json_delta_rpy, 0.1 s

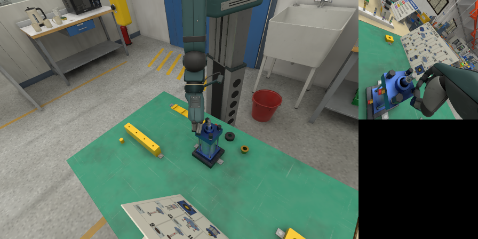R 389 473 171, 2 -1 -100, 56 83 0, 2, tips 17 34 107, 19 58 109, 6 45 63. Base. Camera 581 817 645, -24 -65 -72, -89 45 -11

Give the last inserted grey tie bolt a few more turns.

{"arm": {"rotation": {"roll": 0.7, "pitch": 1.1, "yaw": -1.6}, "grip": 0.00}}
